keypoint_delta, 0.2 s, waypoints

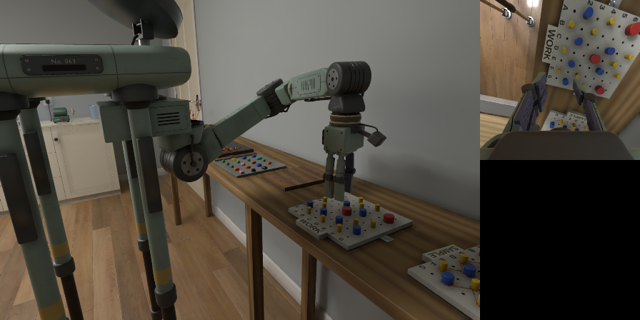R 225 258 625, 0 100 0, 75 0 66, 47. Base. Camera 383, -1 28 96, 100 4 0

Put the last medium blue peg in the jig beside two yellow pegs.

R465477516481500486515500515 B500500500
